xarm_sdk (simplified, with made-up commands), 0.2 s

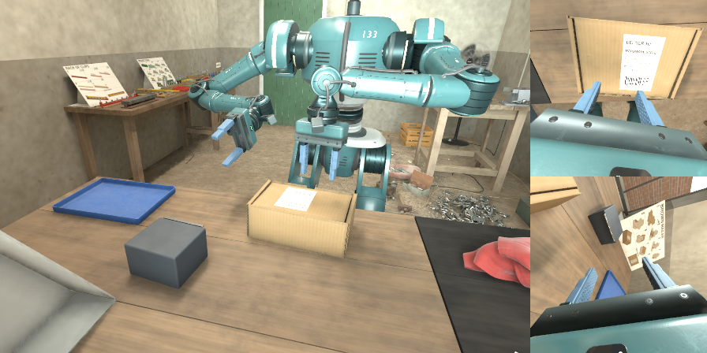R 430 -255 174, 91 -20 -37, 36 -9 93, 80. L 436 2 152, 1 0 -100, -16 -99 0, 62. Base. Camera 1124 121 442, -86 -32 -40, -35 94 1
right.set_servo_cartesian([430.4, -254.5, 173.6, 111.6, -0.8, 77.5])
right.set_gripper_position(620)
left.set_servo_cartesian([436.0, 2.0, 152.3, -179.9, -0.6, -9.4])
left.set_gripper_position(475)
base.move(0.0, 0.0, 0.0)

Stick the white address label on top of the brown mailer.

right.set_servo_cartesian([430.5, -254.6, 172.8, 111.6, -0.8, 77.5])
left.set_servo_cartesian([441.2, 53.6, 161.2, -180.0, -0.2, -9.4])
left.set_gripper_position(622)
